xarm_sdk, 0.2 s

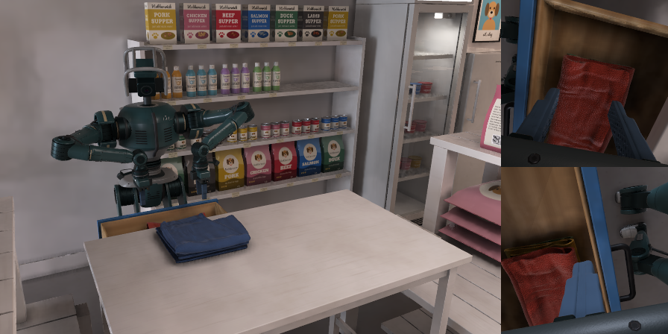R 335 -124 931, -1 1 -100, -100 -1 1, 0. L 401 128 951, 0 1 -100, 100 0 0, 56. Base. Camera 2165 -516 1723, -84 43 -33, 45 89 1
right.set_servo_cartesian([335.3, -123.9, 931.3, 179.4, 0.3, -89.7])
right.set_gripper_position(0)
left.set_servo_cartesian([401.0, 127.8, 950.6, 179.8, -0.4, 90.2])
left.set_gripper_position(432)
base.move(0.0, 0.0, 0.0)

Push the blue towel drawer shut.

right.set_servo_cartesian([309.6, -128.0, 922.2, 179.3, 0.3, -89.8])
right.set_gripper_position(4)
left.set_servo_cartesian([401.1, 128.0, 950.6, 179.8, -0.5, 90.2])
base.move(0.1, 0.2, 0.0)
